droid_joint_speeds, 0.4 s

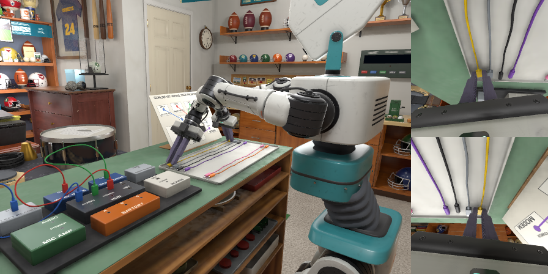R joints 96 10 -121 45 -99 87 -57, 655 -291 22, 15 -57 -81, 99 9 11, 12. L joints 99 -4 -127 44 -84 95 -34, 594 184 23, 3 60 -80, -97 -16 -16, 15. Torso joints 336. Base. Camera -208 886 380, 64 -73 -23, -75 -66 1

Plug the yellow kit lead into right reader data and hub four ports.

[0.23, 0.08, 0.22, -0.01, 0.24, 0.20, -0.05, 1.00, 0.24, 0.19, 0.17, 0.20, 0.11, 0.01, -0.03, 1.00, 0.000, 0.000, 0.000, 0.000]
